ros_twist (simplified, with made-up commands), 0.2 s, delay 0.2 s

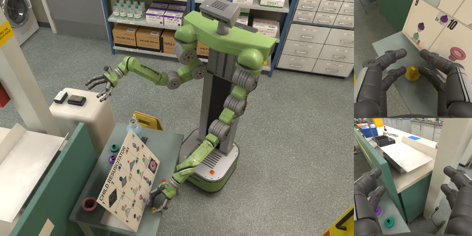R 587 -445 361, 93 -24 -28, -25 -97 0, 108, tips 18 -62 146, 18 62 147, -18 62 147, -18 -62 147. L 810 116 41, 83 -20 -52, -24 -97 0, 22, tips 19 19 146, 18 -19 147, -18 -20 146, -18 19 147. Base. Camera 1248 571 1392, -55 -39 -74, -58 81 0

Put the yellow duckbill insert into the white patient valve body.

right_twist: {linear: {x: 0.000, y: 0.000, z: 0.000}, angular: {x: 0.00, y: 0.00, z: 0.00}}
right_gripper: {position: 0.108}
right_thumb: {thumb_x: 0.000, thumb_y: 0.000, thumb_z: 0.000}
right_index: {index_x: 0.000, index_y: 0.000, index_z: 0.000}
right_middle: {middle_x: 0.000, middle_y: 0.000, middle_z: 0.000}
right_ring: {ring_x: 0.000, ring_y: 0.000, ring_z: 0.000}
left_twist: {linear: {x: -0.002, y: 0.001, z: -0.011}, angular: {x: 0.00, y: 0.00, z: 0.00}}
left_gripper: {position: 0.009}
left_thumb: {thumb_x: 0.000, thumb_y: -0.008, thumb_z: 0.000}
left_index: {index_x: 0.000, index_y: 0.012, index_z: 0.000}
left_middle: {middle_x: 0.000, middle_y: 0.010, middle_z: 0.000}
left_ring: {ring_x: 0.000, ring_y: -0.012, ring_z: 0.000}
cmd_vel: {linear: {x: 0.000, y: 0.000}, angular: {z: 0.00}}
